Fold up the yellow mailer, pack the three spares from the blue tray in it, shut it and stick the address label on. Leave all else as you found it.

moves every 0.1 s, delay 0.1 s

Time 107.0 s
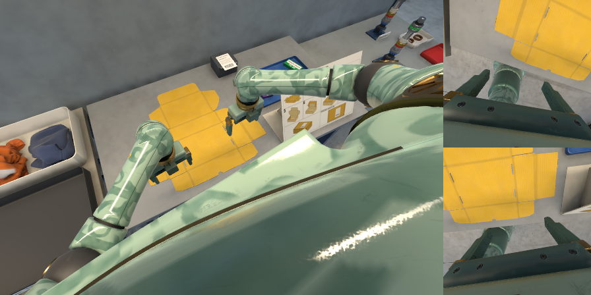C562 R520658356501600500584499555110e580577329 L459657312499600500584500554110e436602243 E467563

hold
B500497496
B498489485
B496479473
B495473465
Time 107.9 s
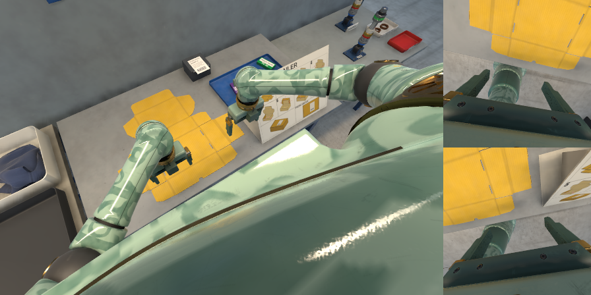C562 R519659356501600499584500555110e579576328 L459657311499600500584501554110e435602242 E467563

hold
L497500499
hold
hold
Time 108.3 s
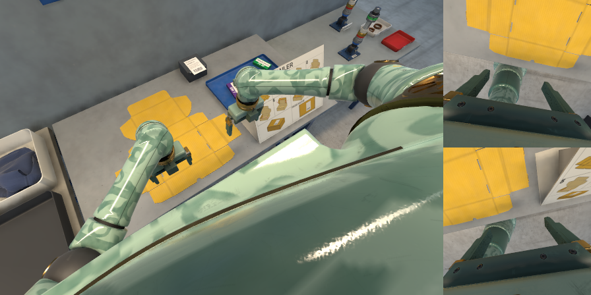C562 R520658356501600500584499555110e581577329 L460658312500600500584500554110e438602243 E467563

hold
hold
hold
hold
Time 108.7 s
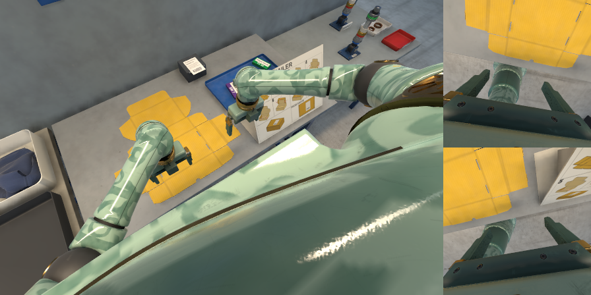C562 R520658356501600500584499555110e580577329 L459658312500600500584500554110e437602243 E467563

hold
E503498
E521489
E551474
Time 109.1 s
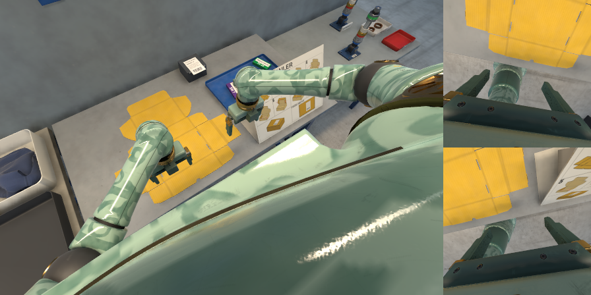C562 R520658356501600500584499554110e580577328 L460658312499600500584500554110e436602243 E467563

E583457
E604447
E605446
E586456
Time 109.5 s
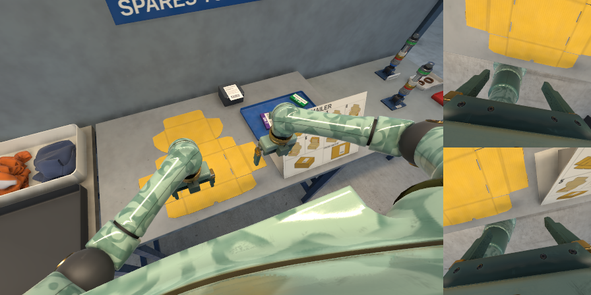C554 R551660344501600499595499530110e602579301 L481660317500600501596500529110e441604257 E483555

hold
hold
hold
hold
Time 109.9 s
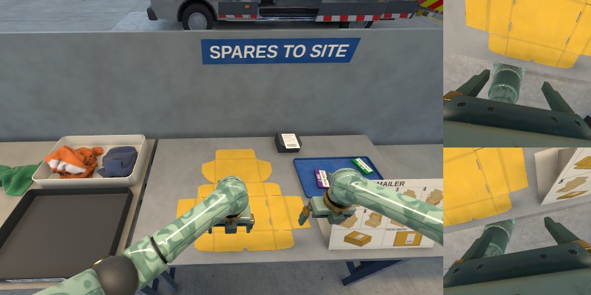C545 R581663321501600499600499501110e617581266 L506662317500600501600500500110e450606271 E500546

hold
hold
hold
R496485513500500500496 L499499524518506497496
R493470527500500501492 L499496546535514492492
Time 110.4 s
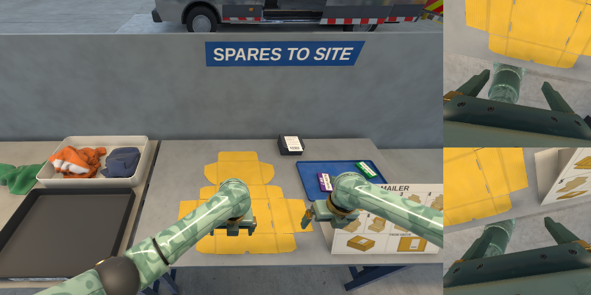C545 R581661323501600499600499500106e616581266 L506662320501600510600499497108e447606272 E500546

R490462534 L498485549535523485500
R490463534500500501496 L495474539524530480496e437488516
R490463534500500501500 L487461532509529480500e438477524
R490463534500499501496 L479452527496522483496e450470528
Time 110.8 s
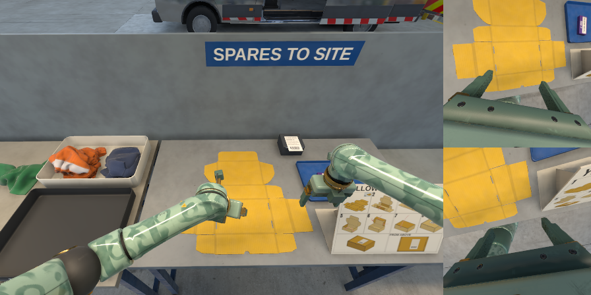C545 R577645337499600499600501500098e613577276 L504653337534587536590482459098e425602278 E500546

R491464533500499501500 L477448524486513488500e468466531
R492463533500500501496 L478448523480508494496
R492464533501500501500 L478450524476503502500
R491463533501500502496 L477449527474498510496
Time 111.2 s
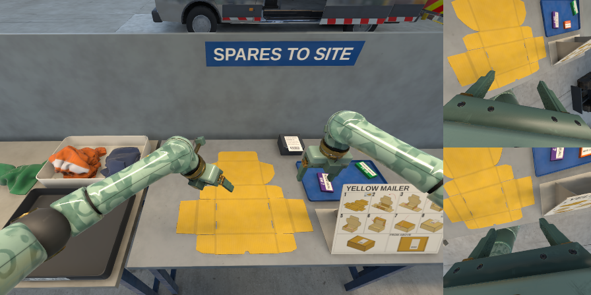C545 R574632349497600499600503501090e609573284 L496635346545588512582464454090e417591288 E500546

R491464533 L475453532477489518500
R491464533500500501497 L474456538484482524496
R491464532 L475458544494475525500
R492465530501500501500 L478461545503473522500
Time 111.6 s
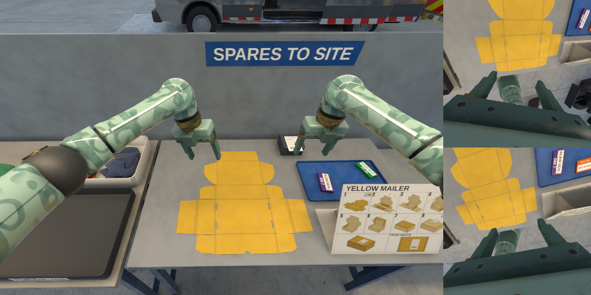C545 R570617363495600499600505501083e600566295 L485616360521598492596478480082e427569305 E500546

R494477519 L485475529505481513500
L494490511
L499498501
hold
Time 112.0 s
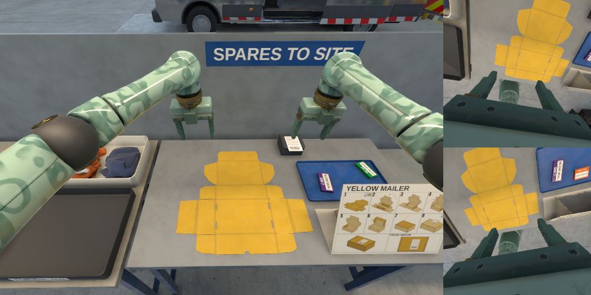C545 R568610370494600500600506501083e593560302 L480608370506600500600494501082e436556310 E500546

hold
hold
hold
R500503499e499503500 L499503499e500504500
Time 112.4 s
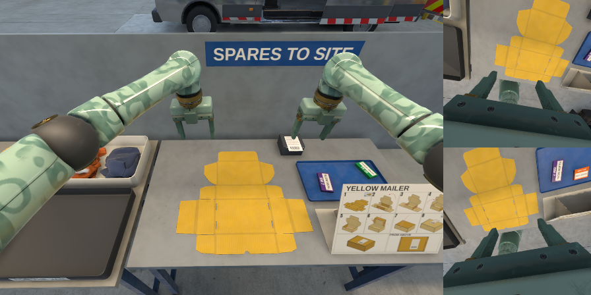C545 R568610370494600500600506501083e593560302 L480608370506600500600494501082e436556310 E500546

R500507499e499507501 L500507499e501508500
R500511499e500511501 L500511499e501512500
R500514500e500514501 L500514500e501516500
R500517500e500517501 L500517500e501519500
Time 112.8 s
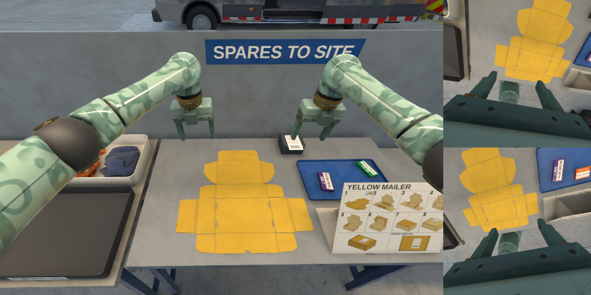C545 R568611370494600500600505501083e593561302 L480609370506600500600494501082e436557310 E500546

R500521500e500520501 L500521499e501521500
R500523499e500521500 L500523499e501522500
R500520499e500520500 L500521500e501521500
R500518499e500518501 L500518500e500519501
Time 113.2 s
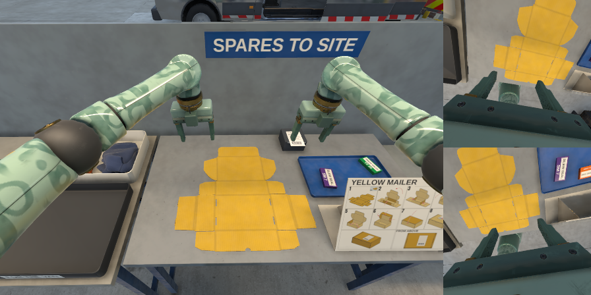C545 R568612370494600500600506501083e593560301 L480610370506600500600494501082e436557310 E500546

R500518500e500518501 L500518499e500519501
R500517500e500518501 L500517499e500519501
R500518499e500519501 L500519499e500520501
R500518499e501518501 L500519499e500519501
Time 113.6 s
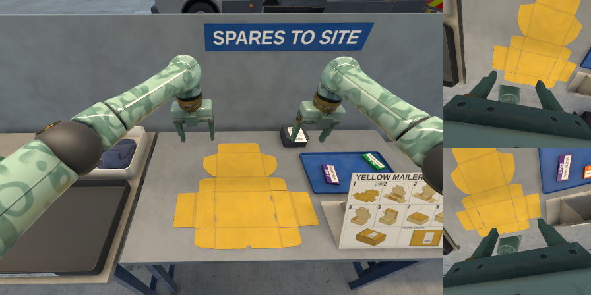C545 R568612370494600500600506501083e593560301 L480610370506600500600494501082e436558310 E500546

R500517499e501517501 L499517499e499519501
R500516500e501517501 L499516500e499518501
R500517499e501518501 L500517500e500519501
R500519499e501519501 L500519499e500520501
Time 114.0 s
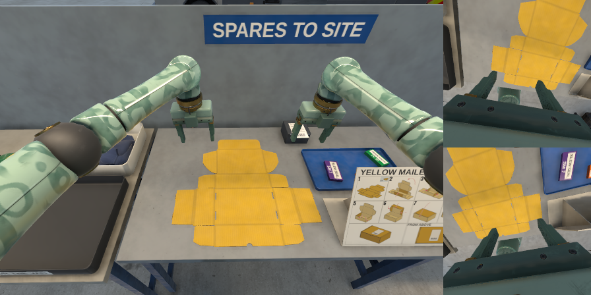C545 R568612369495600500600505501083e594561301 L480610370506600500600494501082e436559310 E500546

R500517499e501518501 L500517499e499519501
R500516499e501517502 L500516499e499518502
R500516500e501517502 L500516500e499518502
R500519500e501519502 L500519500e499520502
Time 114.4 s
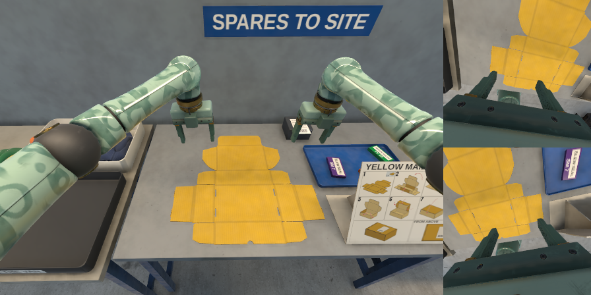C545 R568612369495600500600505501083e594561300 L480610369506600500600494501082e435560309 E500546

R500521499e501521501 L500520500e499521502
R500518499e501519501 L500518499e499520502
R500517499e501518501 L500517499e499519502
R500517499e501518502 L500518499e499519502
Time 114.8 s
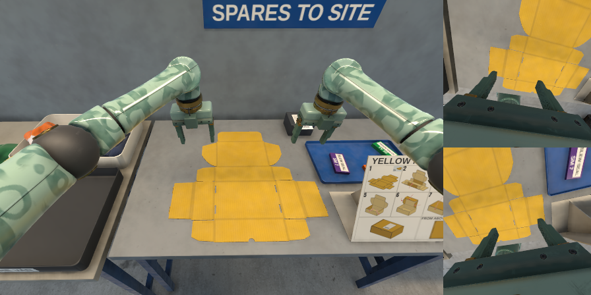C545 R568612368495600500600505501083e595562300 L480610368506600500600494501082e435560309 E500546

R500517499499500500500e501518502 L500517499e499519502
R500519500e502519502 L500518499e498520502
R499519500e503520502 L500519500e498520503
R500522499e503522501 L499522500e498522503
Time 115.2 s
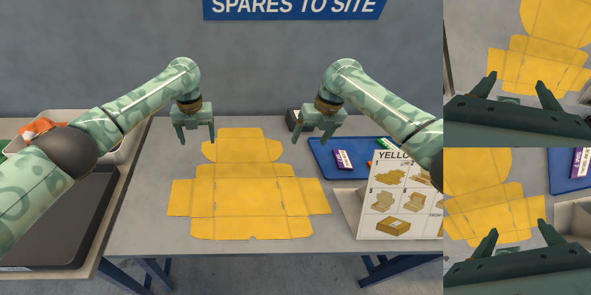C545 R568612367494600499600506501083e595560299 L480610367506600500600494501082e434559308 E500546

R500519500e503520501 L499519500e498521503
R500519500e503520501 L500519499500500501500e498521503
R500520499e504521501 L500520499e498522503
R500520499e504522501 L500521499e497523503
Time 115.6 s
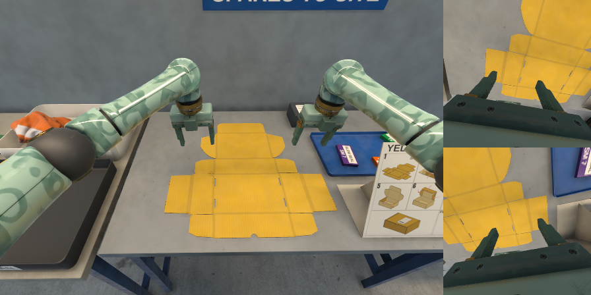C545 R568612365495600499600505501083e597561298 L480610365505600500600495501082e433561308 E500546

R500519500e504521502 L500520500e496522503
R499521500e504522502 L500521500e496523503
R500523499e504523502 L500522500e496524504
R500523499e505523502 L500522499e495524504
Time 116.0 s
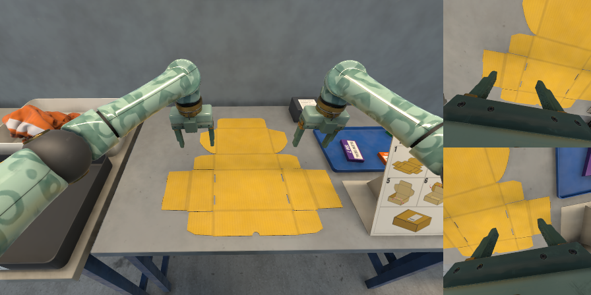C545 R568612363494600499600506501083e598560297 L480610363505600500600495501082e432560307 E500546

R501522500e505522502 L500522499e495524504
R500522500e505523502 L500522499e495524504
R499522499e505523502 L500522500e495523504
R500521499e506522502 L500521500e494522505
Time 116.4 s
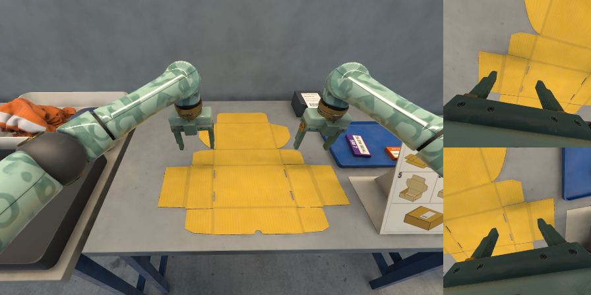C545 R568611360495600499600505501083e600560295 L480610360505600500600495501082e429560306 E500546

R500517499e506520502 L499518499e493520506
R500513499e506516503 L500514499e493517506
R500510500e505511502 L500509499e495511504
R500506500e503506501 L500505499e497506502
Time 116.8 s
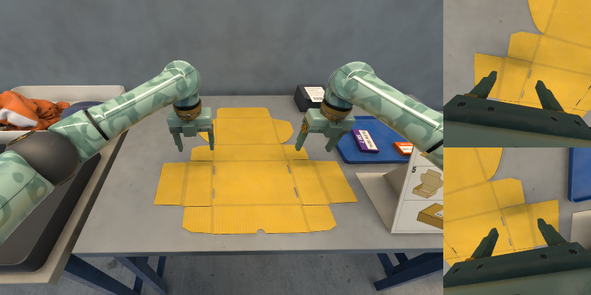C545 R568609357495600499600505501083e603559293 L480607357505600500600495501082e426560306 E500546

R500502499e502502500 Le499501500
Re501500499
hold
hold
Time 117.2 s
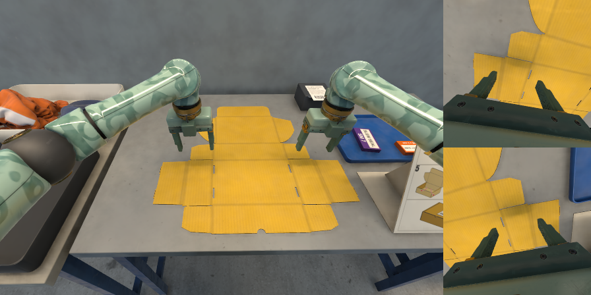C545 R568609357494600499600506501083e604559293 L480607357505600500600495501082e426559306 E500546

hold
R498511522501499500500 L499513521500500499500
R496523542 L498526539
R496536535 L498539532
R498541515 L499542514
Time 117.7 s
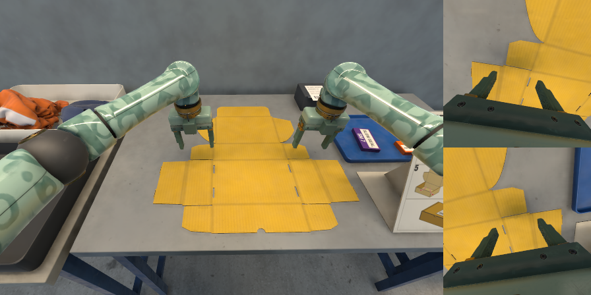C545 R567615367494600499600506502083e591561299 L480614367506600499600494501082e438560306 E500546

R501528500 L500528500
L500510498
R500501500
hold
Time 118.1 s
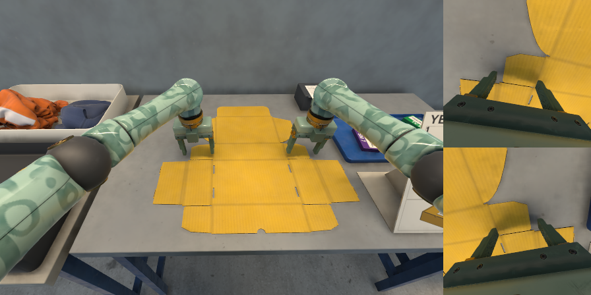C545 R567625369494600500600506502083e589564299 L480623368506600499600494501082e440563306 E500546

R500501500
R498504499 L502504499501500500500
R496508499500501500500 L503509500501500501500
R496510500 L503511500
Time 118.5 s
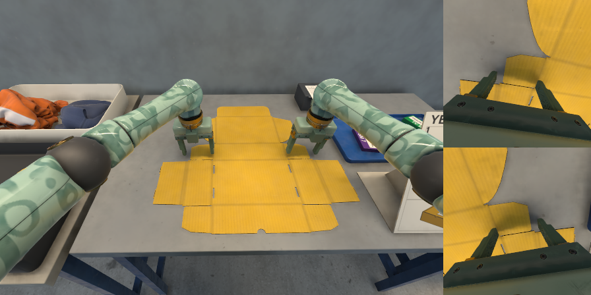C545 R567626369494600500600506502083e588565299 L480625368506600500600494501082e441564305 E500546

R498509500 L501508500
R500506499 L500506499
R499505499 L501505499
R494504499 L507503499
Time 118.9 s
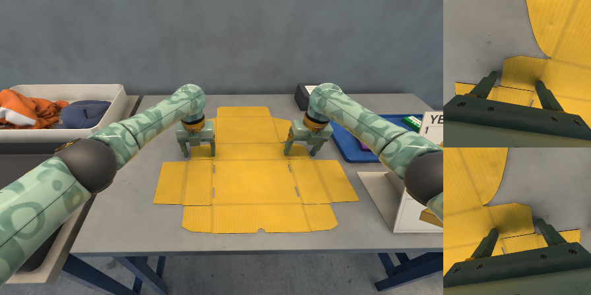C545 R566628369495600501600505501083e587566300 L480627369505600501600495500082e443564306 E500546

R487502499 L513502500
R486501499 L514501499
hold
hold
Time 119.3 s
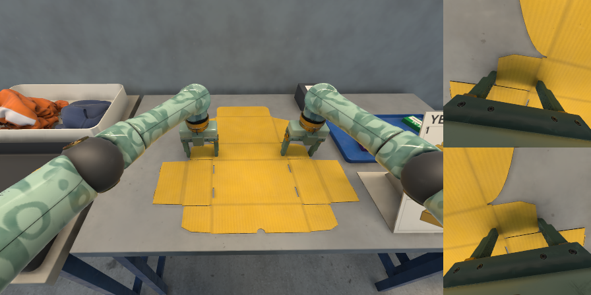C545 R564628369496600500600504501085e586566300 L483627368503600501600497501085e446563305 E500546

hold
R496495500 L506494499
R495489500 L506488499
R493482500 L508481500
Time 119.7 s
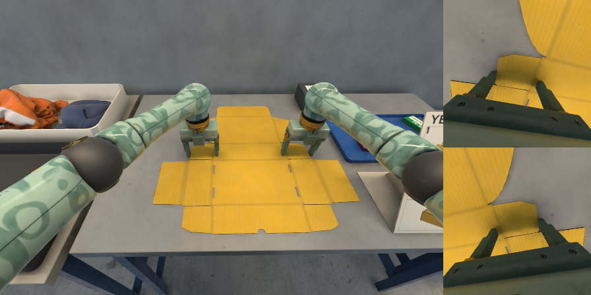C545 R564627369496600500600504501085e586566300 L483626368503600501600497501084e446563305 E500546

R490480499 L508480499
R487486499 L504486499
R483494500 L496494499
R475500500 L485499499
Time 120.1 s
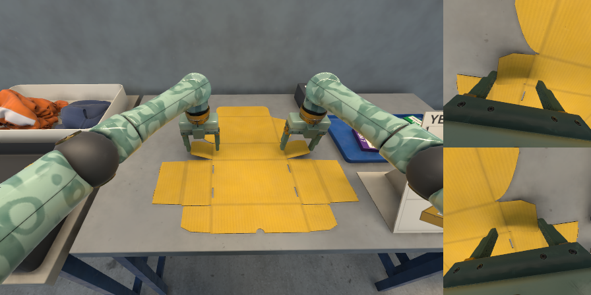C545 R561621369496600500600504500085e587563301 L483620369503600501600497501084e444561306 E500546

R467500500 L475500499
R460500500 L469500500
R457500500 L466500500
R459500500 L467500500500500498500
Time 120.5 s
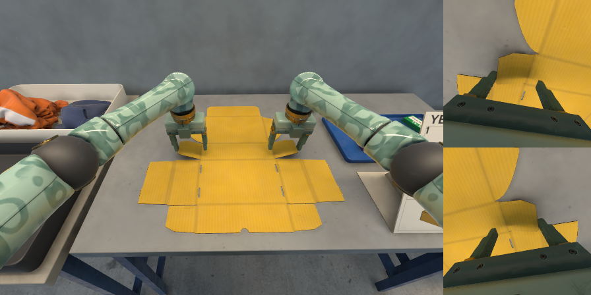C545 R550621369497600500600503501085e581563303 L472619369504600501600496501084e435563306 E500546

R463500500 L472500499
R476499500 L477499500
R484497499 L486497499
R487489499 L499489499
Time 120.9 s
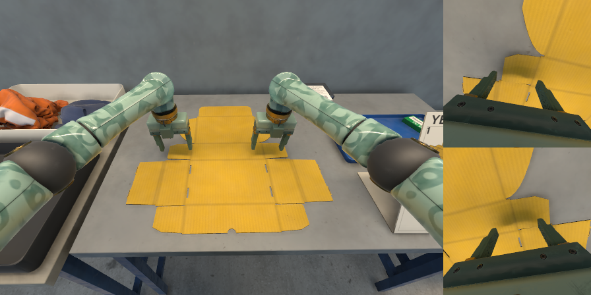C545 R536620369495600500600505501083e572563305 L461619369505600501600495501082e424564304 E500546

R488481499500500501500 L507481500
R500486500500500504500 L499486500500500496500
R514498500500500508497 L486498499500500493497
R520514500500500509500 L481514499500500491500
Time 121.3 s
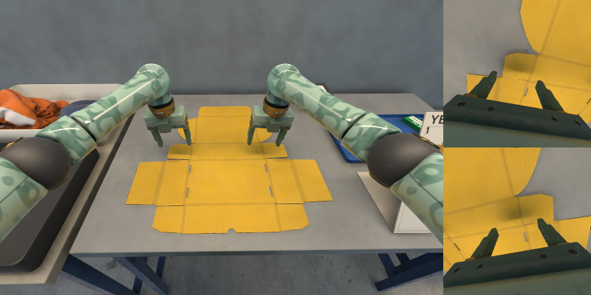C545 R536616369489599500599511501080e574562305 L459615369510599501599490501079e421563304 E500546

R516521500500500509500 L485521500500500491500
R508520499500500509500 L491521499500500491500
R501514499500500507500 L499513500501500493500
R493504499500500504500 L508504500501500496500
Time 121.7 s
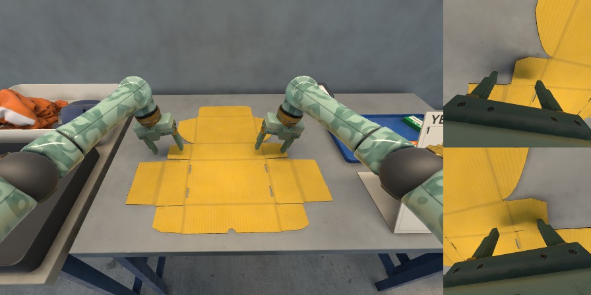C545 R540624369477597500597523501080e578567302 L455622369522597501597478501079e417568300 E500546

R487496499500500502495 L513496499500500498496
R485485500 L515486499
R485478499500500500491 L515478500500500500489
R482476499500500501500 L518476500500500499500
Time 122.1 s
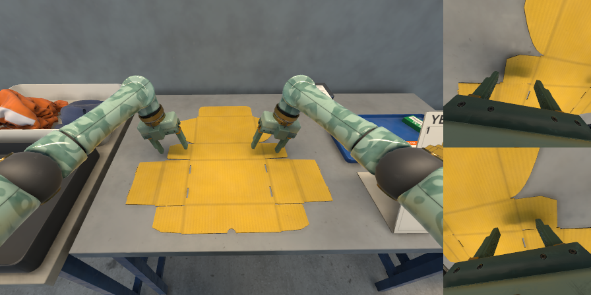C545 R535620369475597500597525501068e577566302 L460619369524597501597476501068e418568301 E500546

R479480499500500502492 L522479499500500498492
R474485499500500503500 L526486499500500497500
R471492499500500504490 L529492500500500496490
R473499499500500506500 L526499500500500494500
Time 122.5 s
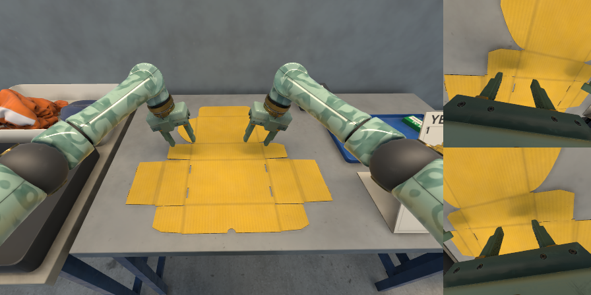C545 R524613369472596500596528501050e572563305 L472612369528596501596472501050e423564304 E500546

R477506499500500507490 L523506500500500493490
R482514500500500507500 L519514500500500493500
R484519500500500507500 L515519500500500493500
R489521499500500507500 L511521499500500493500
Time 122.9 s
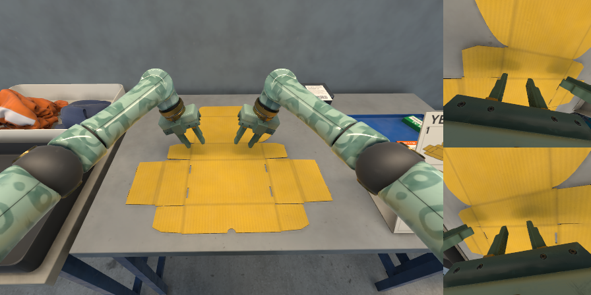C545 R515618369462593500593538501040e567566304 L480617369537593500593463501040e428568303 E500546

R491520499500500506500 L509520500501500494500
R495513500 L505513500
R499502500501500500497 L500502500500499500497
R507486499501500496497 L493486499500500504497
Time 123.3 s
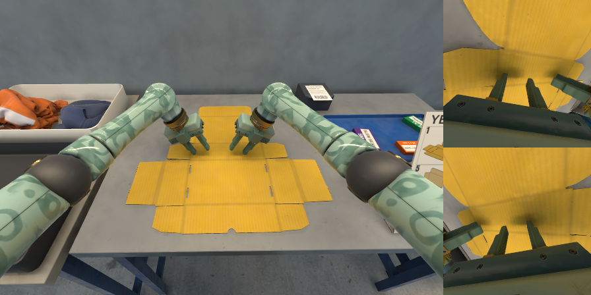C545 R513623369458591500591542501037e565569303 L482622369542591501591458501037e429570302 E500546

R514474499500500492505 L487474498500500508505
R522473499500500489500 L479473499500500511500e487481505
R526478500500500487513 L473479499500500513513
R526485500500500486500 L474484499500500513500
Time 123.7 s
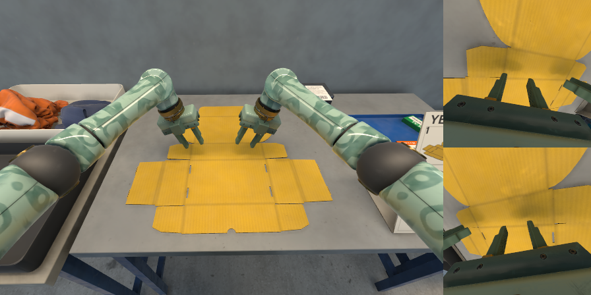C545 R521614369471596500596529501055e570564305 L474613369528596501596472501055e425564304 E500546

R520486497500500487512 L481485497499500513512
R514477487500500488500e515485501 L486477487499500512500
R511471474500500490504 L490471473500500510504
R512483458500500493500 L489483458500500507500
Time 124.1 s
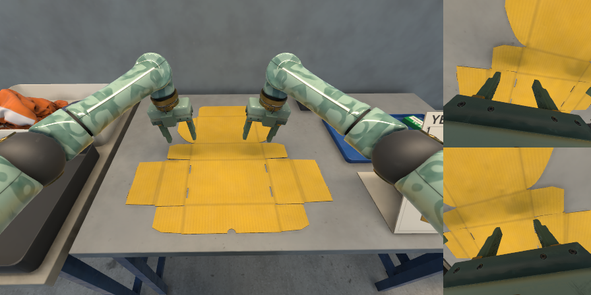C545 R527607366486599501599514501071e573560305 L468605365514599501599486501071e422560304 E500546

R514501446499500496505 L486501447499500504504
R516513441 L485512442499500502500
R517514441499500499504 L485513440499500501504
R517513441499500499500 L485513440499500501500
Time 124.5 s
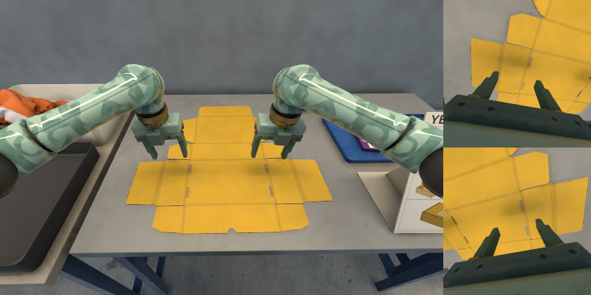C545 R534607342492600501600508501080e595561297 L461606341508600502600492501079e400562296 E500546

R516514441499500499500 L485515441498501502503e467508474
R514521444498500499500 L487521444e473512474
R512529450 L489529450499500501500e478516473
R507536463 L493536463e487520477
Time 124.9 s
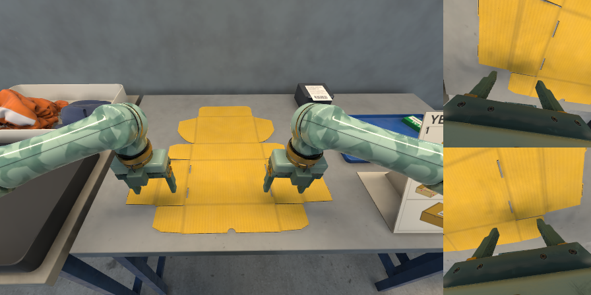C545 R540614322494600501600506500080e606564289 L456613321506600502600494501082e391565288 E500546

R503537476499500500503 L497538476499500500500e494521481
R501525489 L500525488
R500510496 L500509496
hold
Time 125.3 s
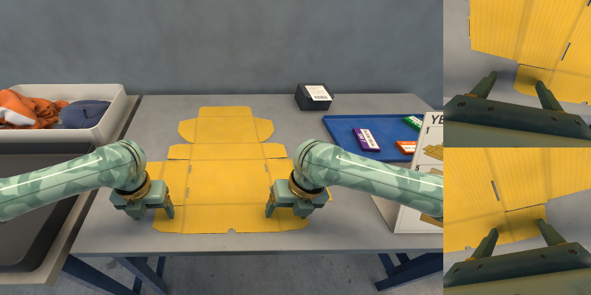C545 R541626313494600500600506500083e609571282 L455625312506600501600494501082e387572280 E500546

hold
hold
L500500500
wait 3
R513497500501499499500 L514498499
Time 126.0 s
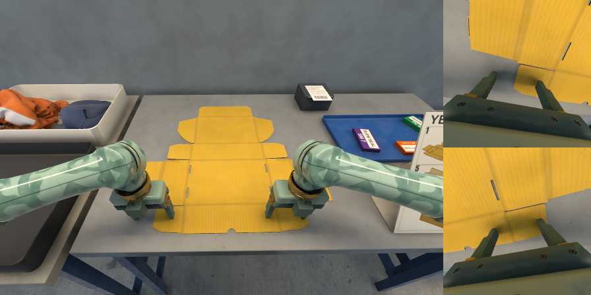C545 R541627313494600500600506500083e609571282 L455626312506600501600494501082e387572280 E500546

R524496501 L526496499499500500500
R521497501500499500500 L523496499
L509498499
R500499500
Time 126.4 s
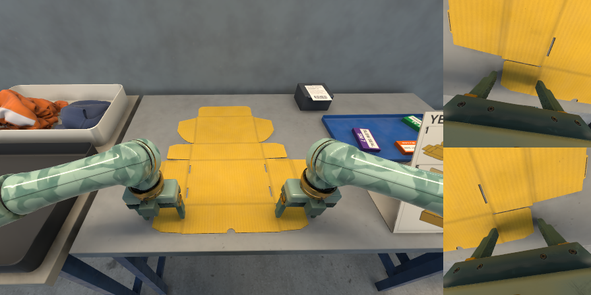C545 R548626313494600500600506502083e613569278 L462624312505600500600495501082e392573285 E500546

hold
hold
hold
hold
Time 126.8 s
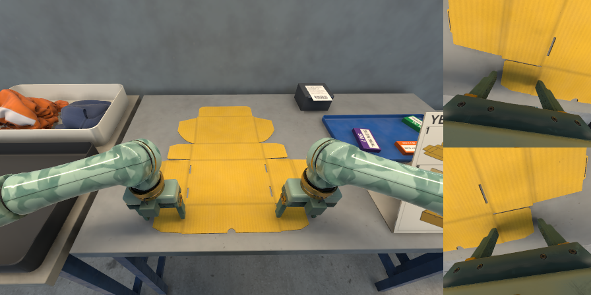C545 R548625313494600500600506502083e614569278 L462625312505600500600495501082e392573284 E500546

L500500499
L501499499
hold
hold
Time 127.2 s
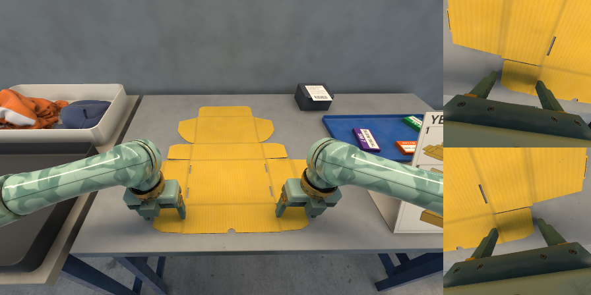C545 R548625313495600500600505502083e614569278 L463624312505600500600495501082e392573285 E500546

hold
R501501499 L500502500
R501504499 L500505500
R500506500 L500507500
R499507500 L500507499
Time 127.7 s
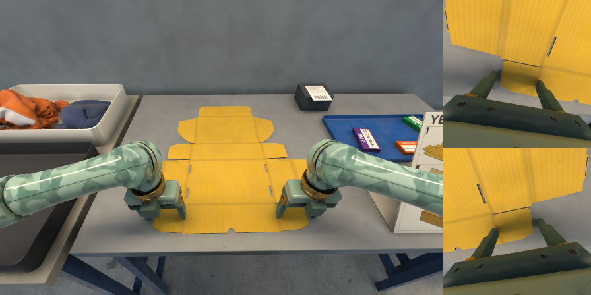C545 R548627313495600500600505502083e614570278 L463626312505600500600495501082e393574284 E500546

R500506499 L500505500
R500504499 L500503500
R496503499 L504502500
R489502499 L511502500
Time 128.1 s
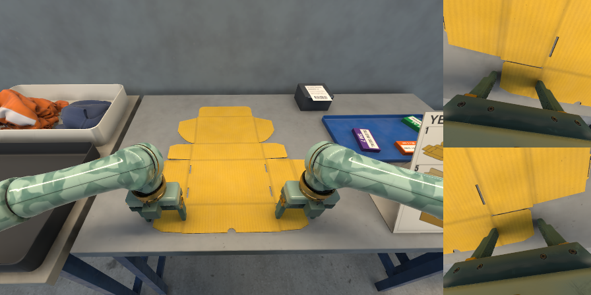C545 R548628314496600501600504502084e613570279 L463627313504600500600496501083e393574285 E500546

R486501499 L514501500
L510500500
R495500500
L505499499
